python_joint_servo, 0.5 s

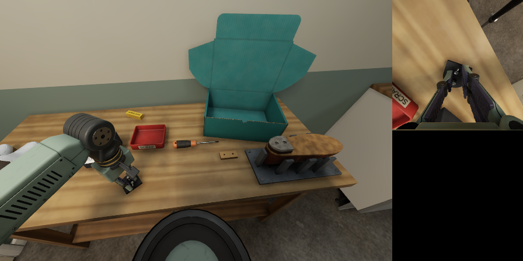R joints -112 98 76 138 74 93 95, 462 208 32, 0 1 -100, -84 54 0, 18. Torso joints 618. Base. Head -4 46. Camera 236 -5 498, 69 -5 -72, -7 -100 0
arm.servo_j([-1.949, 1.718, 1.322, 2.403, 1.296, 1.626, 1.658])
arm.gripper.move(0.018)
torso.move(0.618)
base.move(0.000, 0.000, 0.000)
head.move(-0.068, 0.804)

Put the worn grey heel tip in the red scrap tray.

arm.servo_j([-1.948, 1.726, 1.300, 2.396, 1.275, 1.635, 1.660])
head.move(-0.071, 0.802)
